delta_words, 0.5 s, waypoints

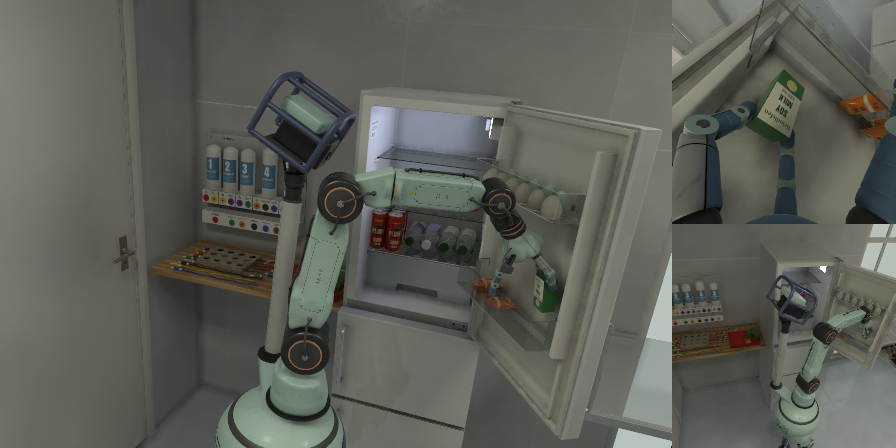R 526 463 1103, 60 80 10, -29 9 95, 96, tips 0 -43 148, 97 56 127, -9 10 148. Base. Camera 925, 2 31 95, 100 -7 0

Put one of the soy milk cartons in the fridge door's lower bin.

R right 7 down 59 away 1 tipnear 1 tipleft 5 close 14t500513498i500500500m505487496 B500500500
